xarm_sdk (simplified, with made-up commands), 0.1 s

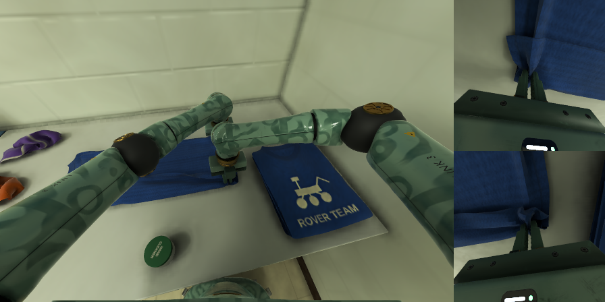R 458 -3 822, 0 -1 -100, 21 -98 1, 8. L 665 36 823, 24 6 -97, -21 98 0, 8. Base. Head 0 49. Camera 174 0 1301, 66 0 -75, 0 -100 0
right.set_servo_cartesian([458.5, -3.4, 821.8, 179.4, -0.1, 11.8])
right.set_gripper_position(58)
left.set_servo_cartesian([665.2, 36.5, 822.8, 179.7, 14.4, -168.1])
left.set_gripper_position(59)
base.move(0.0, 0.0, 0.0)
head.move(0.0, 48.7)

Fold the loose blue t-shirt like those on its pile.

right.set_servo_cartesian([458.2, 0.5, 842.2, 180.0, 0.3, 11.8])
right.set_gripper_position(57)
left.set_servo_cartesian([663.7, 40.5, 842.1, 179.8, 14.4, -167.6])
left.set_gripper_position(39)
base.move(0.0, -0.2, 0.0)
head.move(-0.1, 48.6)
